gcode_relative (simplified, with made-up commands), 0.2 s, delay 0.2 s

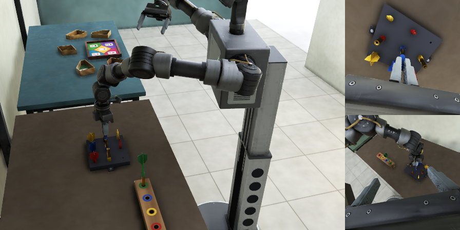R 401 -132 535, 39 69 -61, 87 -49 -1, 110. L 620 68 129, 0 0 -100, -44 90 0, 7. Base. Camera 452 1421 1077, -8 -84 -54, -100 9 2

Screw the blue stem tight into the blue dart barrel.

T2 G91 G1 X0.0 Y0.0 Z0.0 A0.0 B0.0 C0.0 S0.2
